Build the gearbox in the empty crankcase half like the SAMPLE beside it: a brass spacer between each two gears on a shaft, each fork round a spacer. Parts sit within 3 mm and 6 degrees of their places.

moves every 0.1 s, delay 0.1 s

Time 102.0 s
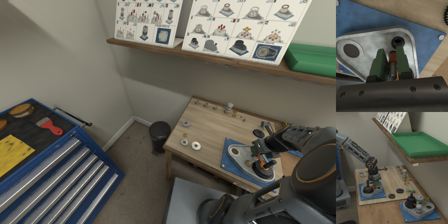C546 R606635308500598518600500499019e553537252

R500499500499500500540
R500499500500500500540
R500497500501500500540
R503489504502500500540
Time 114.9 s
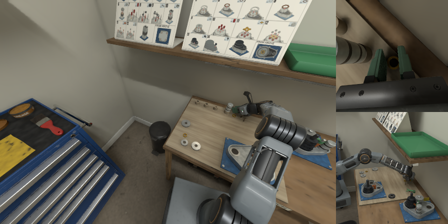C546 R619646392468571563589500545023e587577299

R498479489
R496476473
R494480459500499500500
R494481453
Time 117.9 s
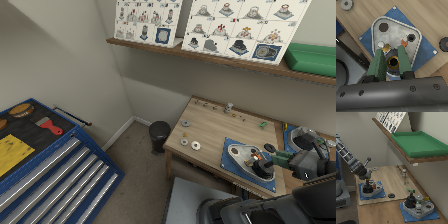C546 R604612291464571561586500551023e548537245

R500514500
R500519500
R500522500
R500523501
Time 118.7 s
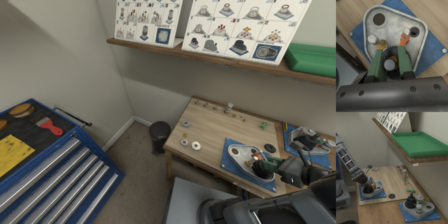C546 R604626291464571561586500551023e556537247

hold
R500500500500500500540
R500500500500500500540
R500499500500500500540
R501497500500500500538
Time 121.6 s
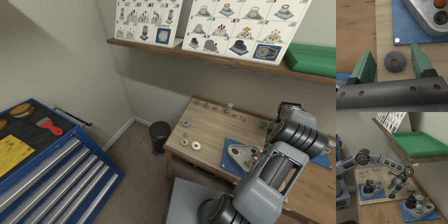C546 R638636315473571434407500538065e593575291

R501522500
R501516500
R500508500
hold
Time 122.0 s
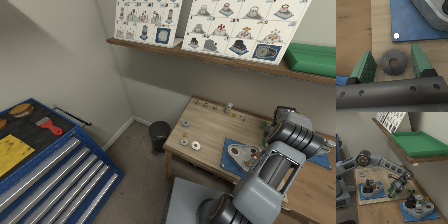C546 R638645315473571434407500538065e594578293

R500500500
hold
R500500500500500500460
R500499500500500500460
R500499500500500500460
hold
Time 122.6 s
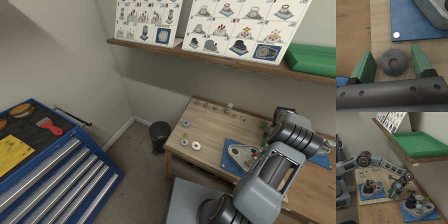C546 R638645315473571435407500538065e594579293

hold
R500500500500500500460
R500500500500500500460
R500500500500500500490
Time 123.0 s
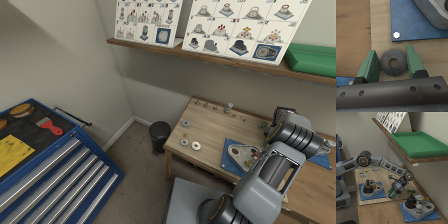C546 R638645315473571435407500538048e594579293

R500498499500501500490
R497487498500505500490
R492475495500512500500
R483470489500526500500
R476470485500539500500
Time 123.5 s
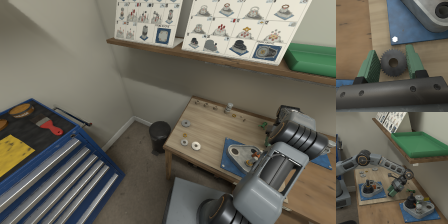C546 R637640314467571437411500546048e594575290

R474469483500545501500
R474469483500545501500
R474469484500545501500
R475469485501546500500
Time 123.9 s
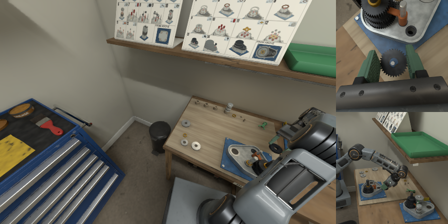C546 R625626307437571468456500590048e591561277

R477469485500546500500
R477471485500546501500
R477477485501545501500
R478483484500544500500
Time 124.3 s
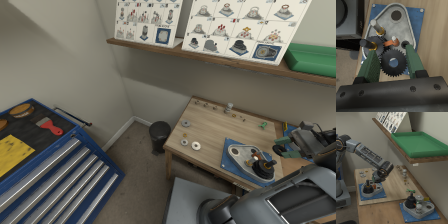C546 R615613300432571517525500597048e577545259

R481493484500541500500
R483501485500536500500
R487505488500526501500
R492506492500517500500
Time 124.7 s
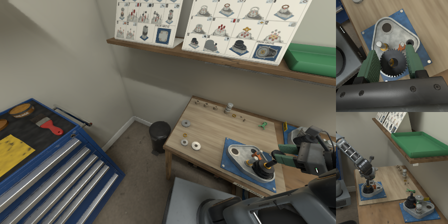C546 R606609294455571554577500564048e554537247

R496504496500508500500
R499501499500502500500
hold
hold
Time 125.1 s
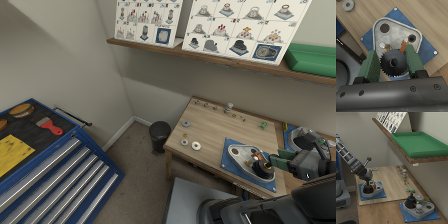C546 R603611291464571561586500551048e547537245

hold
R500500500
R500502500
R500506500
R500509500
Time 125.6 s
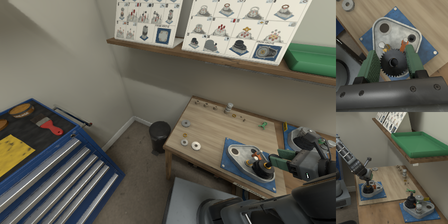C546 R604612291464571561586500551048e548537245

R500513500
R500517500
R500519500
R500518500
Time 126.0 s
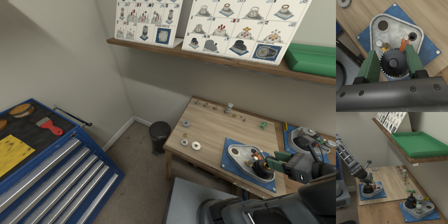C546 R603618291464571561586500551048e551537246

R500515500
R500510500
R500505500
hold
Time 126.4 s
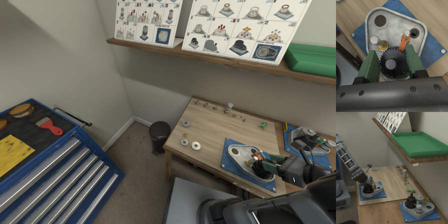C546 R603624291464571561586500551048e555537247

hold
R500499500500500500510
R500498500500500500509
hold
R500497500
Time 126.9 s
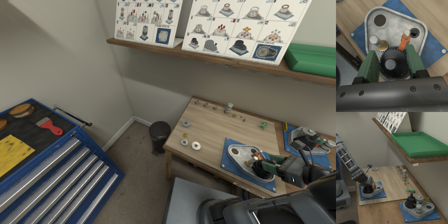C546 R603624292464571561586500551054e555537247

R498488500499498500500
R493480502497494498500
R480486507493481494500
R467497511489468490500
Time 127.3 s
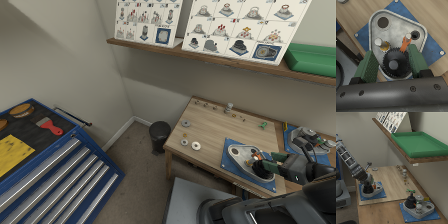C546 R602619292462572558584500555057e551537246

R463506512489462487500
R462509511490461485500
R463510510493462484500
R463510509495461483500
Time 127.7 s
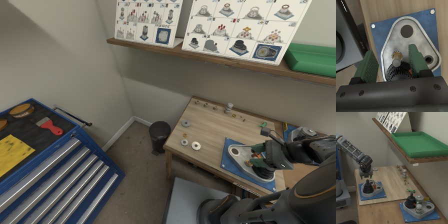C546 R587621297456587521543500590057e546536245

R464511508498461483500
R465511509501461483500
R466510509503461484500
R467510509505461487500
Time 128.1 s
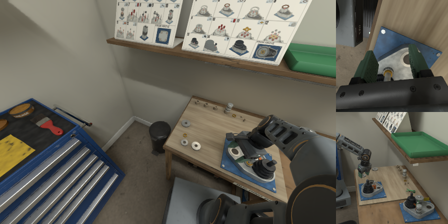C546 R571625301477597496484500599057e542537240

R467510509504459493500
R467509510501458499500
R469507512495459505500
R471506512489460508500
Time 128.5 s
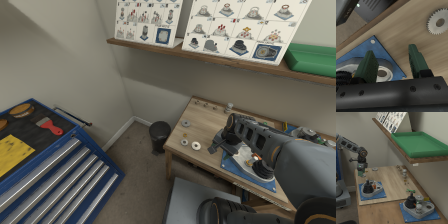C546 R556630306493599492429501570057e543537238

R471506514485461507500
R471506514483462505500
R472506515482462503500
R472505516482461501500
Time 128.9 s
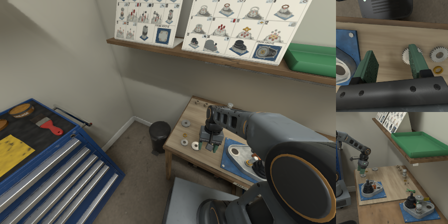C546 R543632312496594467401501516057e544538257

R471505517483462497500
R471506517484463495500
R473506516485465493500
R477504514488471493500
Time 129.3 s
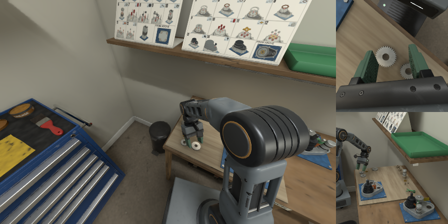C546 R530635319525582448410501457057e535544278

R483503510492479494500
R489502507495486496500
R495501503498493498500
hold
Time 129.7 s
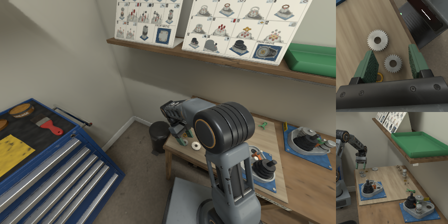C546 R523636324550571450430500429057e526551285

R500500500
hold
R500502500
R503510502
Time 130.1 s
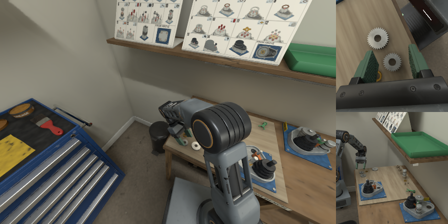C546 R522636324551571451431500428057e525551286

R504519504
R503520504
R501516502
R500509500
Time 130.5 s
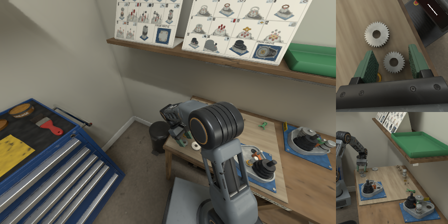C546 R523644326551570451431500428057e524554289

hold
hold
hold
R501500500500500500460
R501500500500500500460
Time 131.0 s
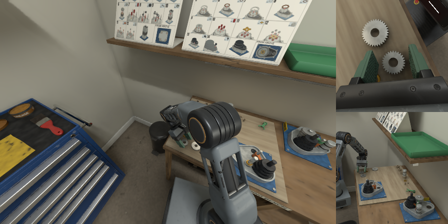C546 R523645326551571451431500428057e524555290

R500500500500500500460
R500500500500500500460
R500500500500500500460
R500500500500500500490
